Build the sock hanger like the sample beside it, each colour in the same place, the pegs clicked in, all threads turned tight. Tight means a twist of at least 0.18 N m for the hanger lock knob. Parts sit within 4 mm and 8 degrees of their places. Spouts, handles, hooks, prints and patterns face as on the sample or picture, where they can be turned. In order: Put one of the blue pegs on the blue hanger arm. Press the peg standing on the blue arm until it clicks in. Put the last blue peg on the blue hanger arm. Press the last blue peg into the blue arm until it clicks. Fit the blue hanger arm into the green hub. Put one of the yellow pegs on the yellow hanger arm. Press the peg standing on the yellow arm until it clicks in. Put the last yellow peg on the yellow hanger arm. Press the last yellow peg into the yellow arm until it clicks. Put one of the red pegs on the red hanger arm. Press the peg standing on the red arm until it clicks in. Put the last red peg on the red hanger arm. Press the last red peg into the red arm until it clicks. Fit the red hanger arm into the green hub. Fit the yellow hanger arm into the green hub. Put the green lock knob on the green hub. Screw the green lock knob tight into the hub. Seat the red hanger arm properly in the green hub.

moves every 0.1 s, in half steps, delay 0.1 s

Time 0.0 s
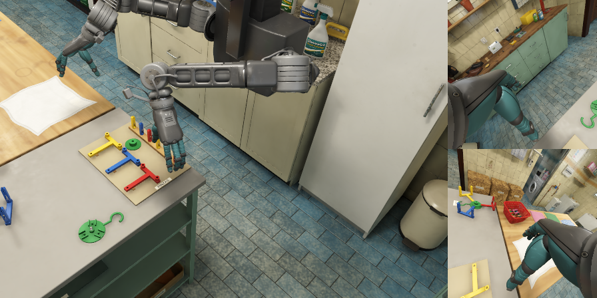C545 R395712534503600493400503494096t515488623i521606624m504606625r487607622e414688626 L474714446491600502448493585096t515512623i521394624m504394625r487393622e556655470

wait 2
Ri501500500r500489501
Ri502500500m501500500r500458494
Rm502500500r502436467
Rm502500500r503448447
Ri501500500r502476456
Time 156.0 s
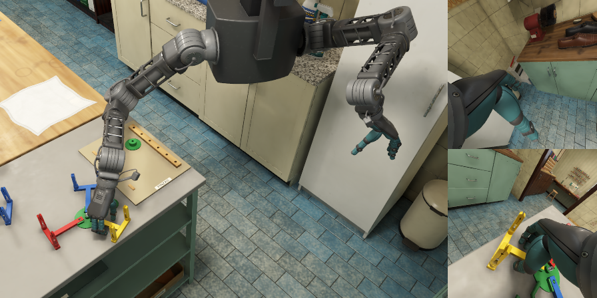C545 R430784432507600496462499407039t515520624i524577625m506572625r490541563e424747546 L629711455493600493400493497096t515512623i521394624m504394625r487393622e649652538

Rr500500502
hold
R500490500t500495500i500504500m500505500
R500474500m500506500
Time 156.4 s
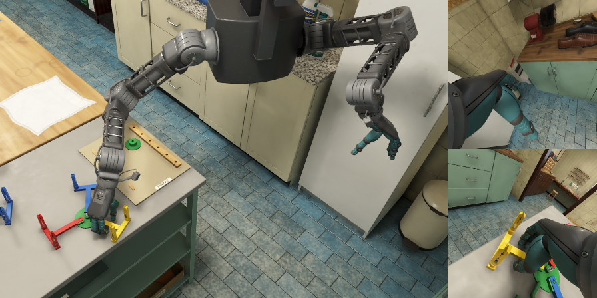C545 R430784432507600496462499407037t515521624i524573626m506573625r490540566e424747546 L629711455493600493400493497096t515512623i521394624m504394625r487393622e649652538

R499464503500498500500t500496500m500504500
R499464509500496500500e488484507
R501472530500488500500
R503480559501478502500
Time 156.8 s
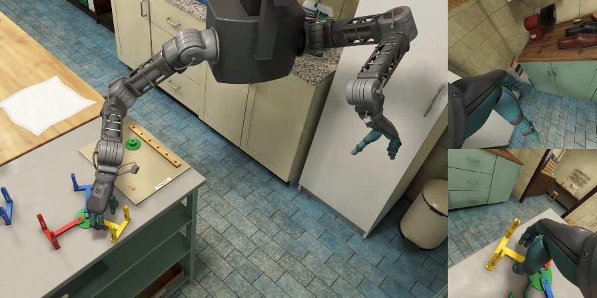C545 R430776433507600496464499407046t515516624i524577626m506578625r490540566e422745547 L629711455493600493400493497096t515512623i521394624m504394625r487393622e649652538

R504488585501470502500
R505490597501464502500
R506490601503462501500
R506490601503462501500
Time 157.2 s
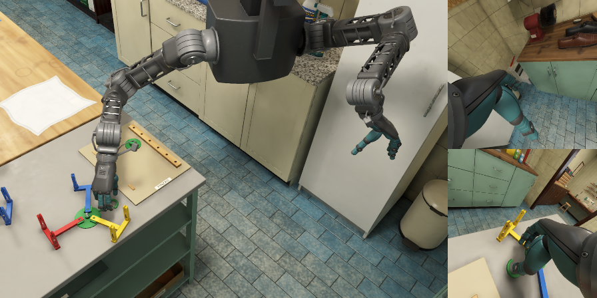C545 R432774452506600498487499401046t515516624i524577626m506578625r490540566e421745563 L629711456493600493400493497096t515512623i521394624m504394625r487393622e649652538

R506492601502464499500
R507492603500464500500
R507492603501462502500
R506492601501462502500
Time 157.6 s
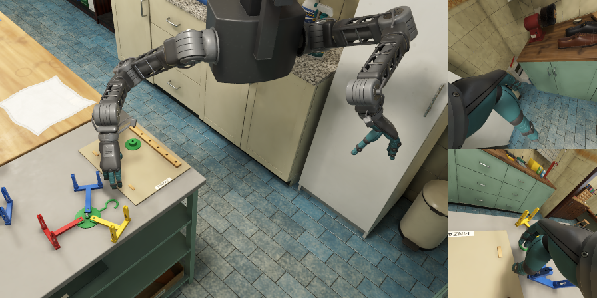C545 R433772474504600499514499401046t515516624i524577626m506578625r490540566e426745583 L629711455493600493400493497096t515512623i521394624m504394625r487393622e649652538

R506490601502462499500e548512569
R508492600502462499500e557520561
R511492601500462500500e565524554
R509492602501462502500e562516552
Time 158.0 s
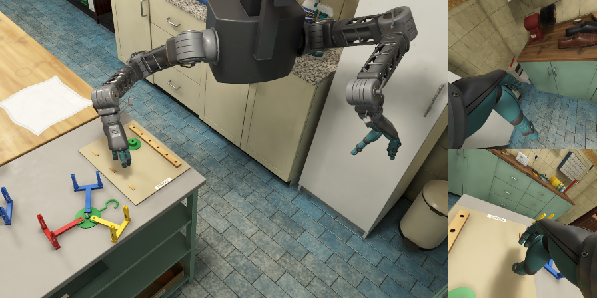C545 R434770495502600500541499409046t515516624i524577626m506578625r490540566e435746599 L629711455493600493400493497096t515512623i521394624m504394625r487393622e649652538

R508492600500462500500e564520541
R508492598500464500500e558506541
R508494583500468500500e542492539
R504496563502476499500
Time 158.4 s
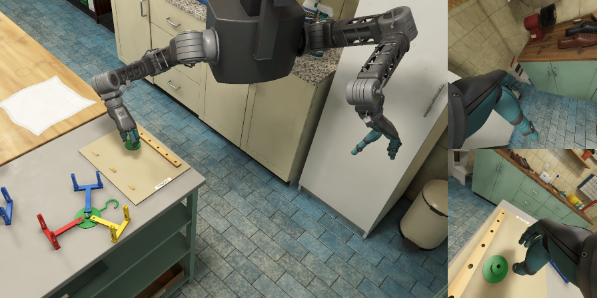C545 R436768517500600499564500423046t515516624i524577626m506578625r490540566e449749610 L629711455493600493400493497096t515512623i521394624m504394625r487393622e649652538

R502498536502486499500
R502500514
hold
hold
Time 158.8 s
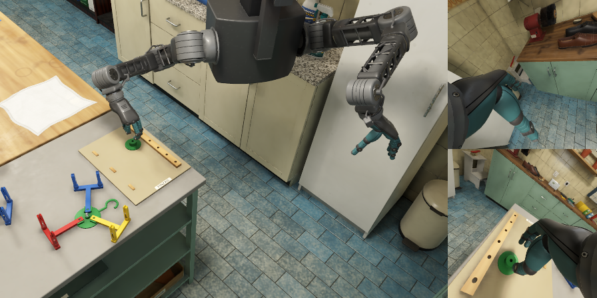C545 R436768523500600500570500429046t515516624i524577626m506578625r490540566e453747615 L629711455493600493400493497096t515512623i521394624m504394625r487393622e649652538

hold
R499518498
R499536498
R500550500
R500556500t500506500i500495500m500495500
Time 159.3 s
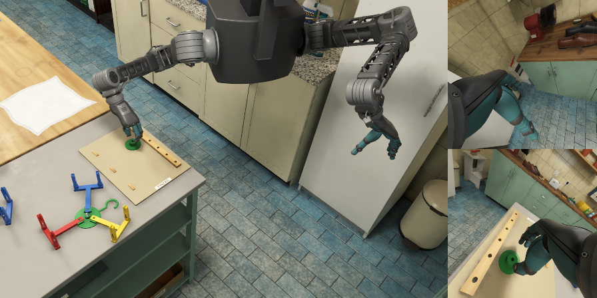C545 R436773523500600500570500429046t515516624i524577626m506578625r490540566e455748615 L629711455493600493400493497096t515512623i521394624m504394625r487393622e649652538

R500546500
R500530500t500506500i500494500
R500516500t500505500i500494500m500495500
Rt500504500i500494500
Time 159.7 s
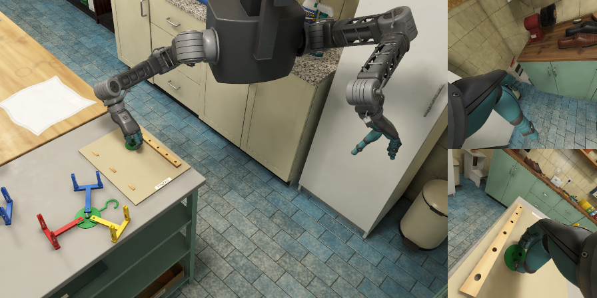C545 R436781523500600500570500429036t515522624i524572626m506573625r490540566e458749615 L629711455493600493400493497096t515512623i521394624m504394625r487393622e649652538

R500500500t500504500i500494500m500495500
Rt500499500i500494500m500495500
Ri500494500
Ri500499499m500495500
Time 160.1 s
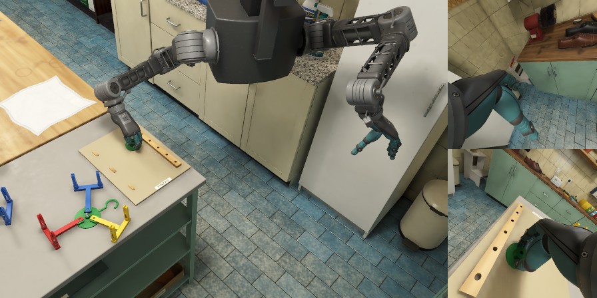C545 R436781523500600500570500429028t515525625i524566626m506568625r490540566e458749615 L629711455493600493400493497096t515512623i521394624m504394625r487393622e649652538

Rm500495500
Rm500495500
Rm500498500
Rt500507499i500498500m500499499
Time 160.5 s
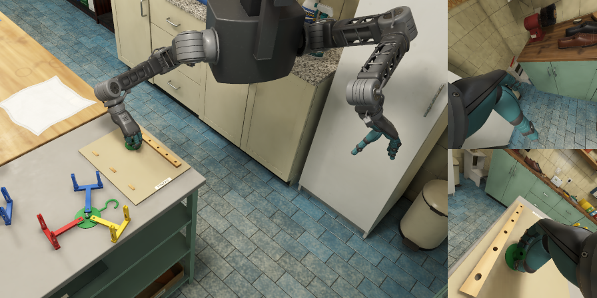C545 R436781523500600500570500429027t515522625i524565625m506563625r490540566e458749615 L629711455493600493400493497096t515512623i521394624m504394625r487393622e649652538

R500498500t500510498i499497500m500499499r500500497
R498482496502498499500
R497464488i499496499m500496498r500500497
R488454466500494500500t501508499i500495499m500494498r500500497
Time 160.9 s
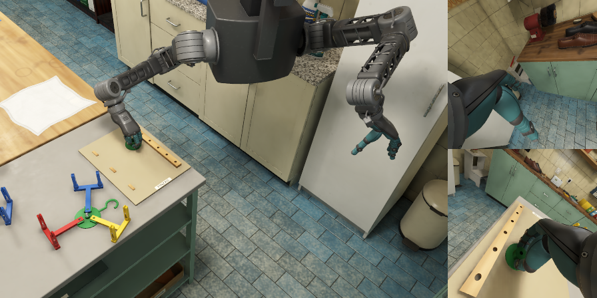C545 R436780523500600501570500429025t515525624i523564625m506564625r490540564e457749615 L629711456493600493400493497096t515512623i521394624m504394625r487393622e649652538

R484452444498488501500t501509498i500494498
R479454427500486500500t501510498r500500497
R477462421500484500500i499496499r500500497
R476468415499482498500
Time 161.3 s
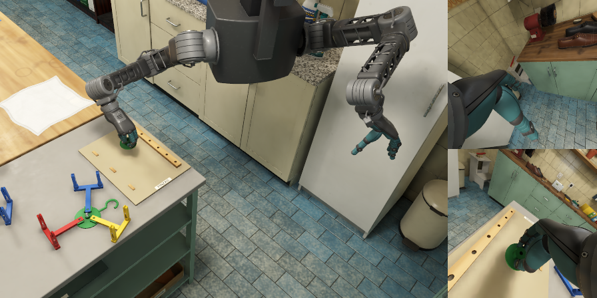C545 R432769510500600501576500435024t515524624i524563625m507563625r490540560e438748600 L629711455493600493400493497096t515512623i521394624m504394625r487393622e649652538

R475472411500482500500t501511498i499496499r500501497
R473472407498482501500t501512497i499494498m499494497
R475476411498482501500t501514497m499493497
R479482427500484500500i499493498r500501499
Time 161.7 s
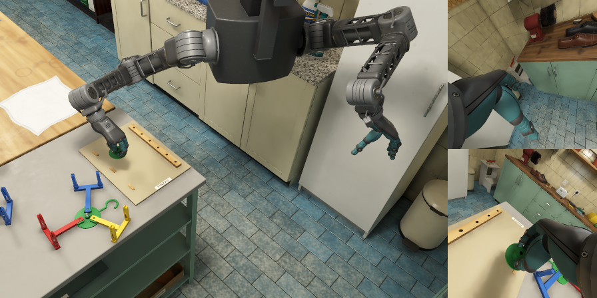C545 R427763491500600500585500447023t515525624i524563625m506563625r490541557e423744580 L629711455493600493400493497096t515512623i521394624m504394625r487393622e649652538

R484486444500488500500
R490490459498492501500r500502499
R491492463498492501500
R486492450500490500500
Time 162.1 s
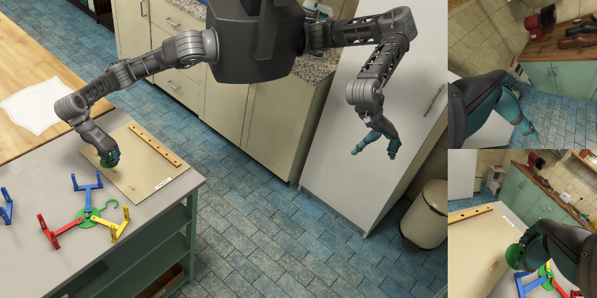C545 R424760481500600501589500453023t515525624i524563625m506562625r490543556e419740571 L629711455493600493400493497096t515512623i521394624m504394625r487393622e649652538

R481488432500486500500
R477488417498484501500e471444417
R476492408498482501500e473430412
R476500408500480500500
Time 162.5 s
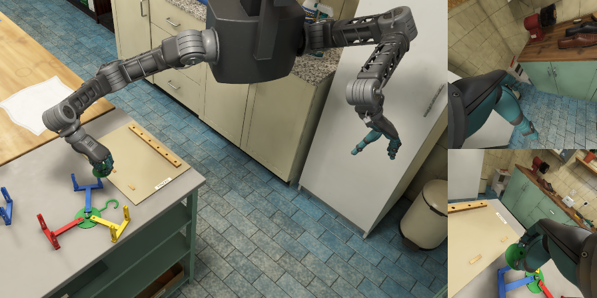C545 R420758467500600501593500462023t515525624i524563625m506562625r490544555e413732557 L629711455493600493400493497096t515512623i521394624m504394625r487393622e649652538

R476504415500482500500e485404409
R482504440498488501500e492420437
R489506468e498454464
R498512484497496499500e501472480
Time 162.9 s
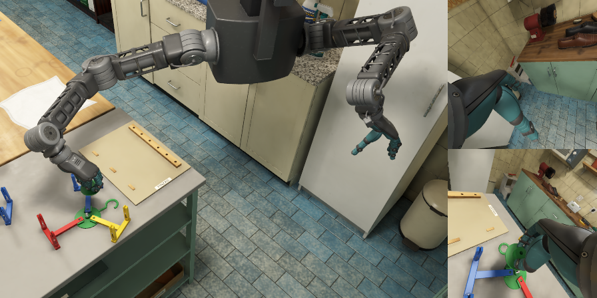C545 R415759449500600501597500475023t515525624i524563625m506562625r490544555e410712537 L629711455493600493400493497096t515512623i521394624m504394625r487393622e649652538

R503512481497494499500e502472473
R500508478
R491506482
R487510488500498500500t500514497m500494498e507498475
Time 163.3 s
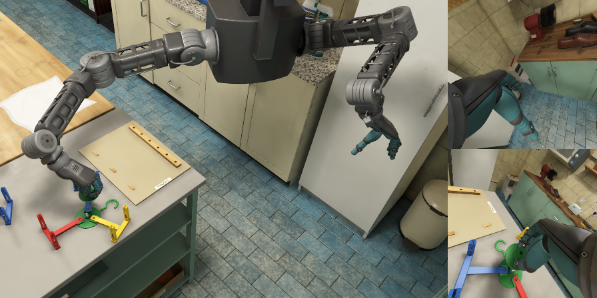C545 R415761446500600500597500477023t515525624i524563625m506562625r490544555e410707533 L629711455493600493400493497096t515512623i521394624m504394625r487393622e649652538

R494510485501496502500e511510474
R497522477501496502500e518532465
R497546471500494500500e531554453
R500556474500494500500
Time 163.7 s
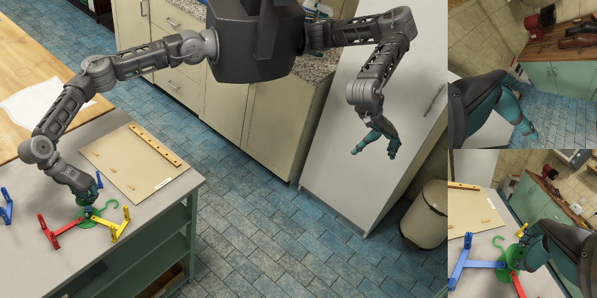C545 R412764442500600500598500479023t514525624i524563625m506563625r490544555e413709528 L629711455493600493400493497096t515512623i521394624m504394625r487393622e649652538

R503550486500496500500
R498534496
hold
hold
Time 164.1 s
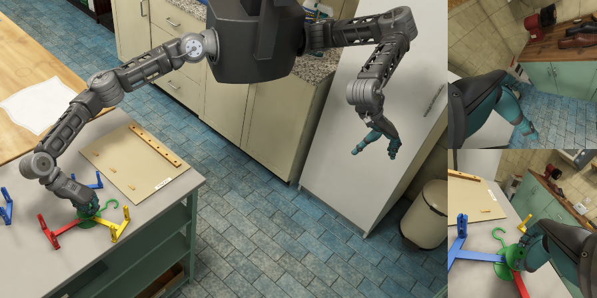C545 R412774439500600500598500482023t514525624i524563625m506563625r490544555e418718521 L629711455493600493400493497096t515512623i521394624m504394625r487393622e649652538

hold
hold
R498508501503500501500
R497518503
R499520503502500499500
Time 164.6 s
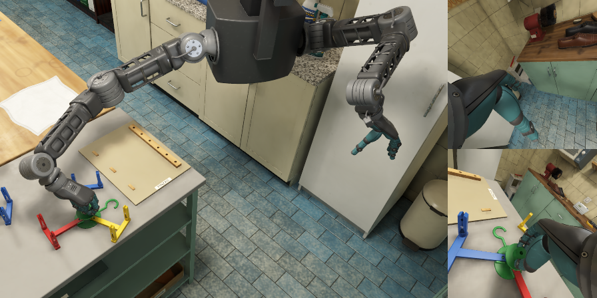C545 R411775439500600501598501482023t514525624i524563625m506563625r490544555e419718521 L629711456493600493400493497096t515512623i521394624m504394625r487393622e649652538

R499518503
R500516500
R500516500
hold
